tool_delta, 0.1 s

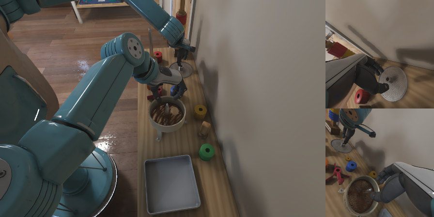R 10 417 343, 0 100 -1, 95 1 32, 36, tips 15 21 124, 24 72 126, 6 72 125. L 83 518 644, 0 100 0, -42 0 -91, 35, tips 15 -22 124, 24 -72 125, 6 -72 125. Base. Camera 586, -1 81 58, 100 1 0

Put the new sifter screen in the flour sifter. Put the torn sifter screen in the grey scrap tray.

R500500500499500500501t500499500i499500500m500500500 L501491502500501493501t500500500m500500500 B500500500
